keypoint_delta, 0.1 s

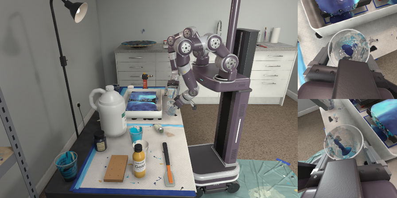R 167 614 1478, -27 54 -80, -95 -1 31, 86. L 145 616 1192, -53 78 33, 55 1 84, 86. Base. Camera 648, -1 41 91, 100 2 0

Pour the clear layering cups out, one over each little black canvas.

R500499501501500499501501499 L500499499500500501500500501 B500500500
